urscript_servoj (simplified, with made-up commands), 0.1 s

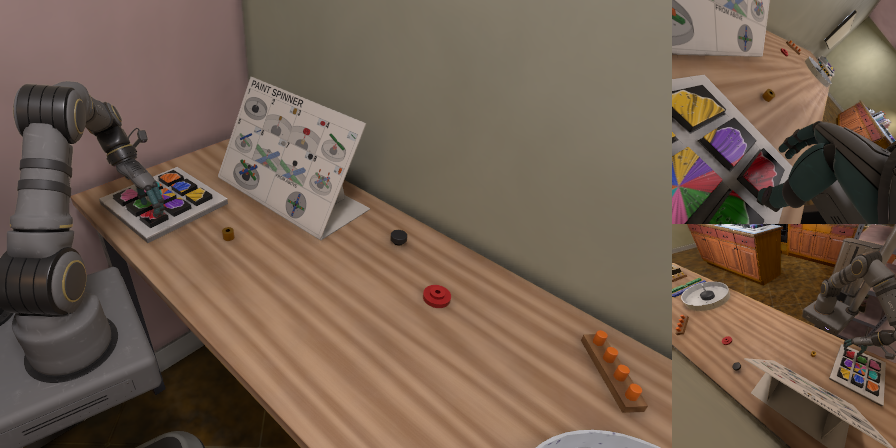R joints -56 34 13 89 -28 90 151, 289 312 895, 1 0 -100, 26 -96 1, 51, tips 12 7 105, 18 71 106, 4 71 105. Torso joints 499. Base. Camera 139 -712 1556, 44 67 -60, 85 -53 2
servoj([-0.9722, 0.5875, 0.2220, 1.5590, -0.4973, 1.5688, 2.6441])
rq_move(95)
set_thumb([0.012, 0.007, 0.105])
set_index([0.018, 0.071, 0.106])
set_middle([0.004, 0.071, 0.105])
set_torso([0.499])
set_base([0.000, 0.000, 0.0000])

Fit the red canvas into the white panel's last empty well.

servoj([-0.9718, 0.5819, 0.2225, 1.5557, -0.4963, 1.5780, 2.6394])
rq_move(98)
set_thumb([0.012, 0.008, 0.105])
set_middle([0.003, 0.071, 0.105])
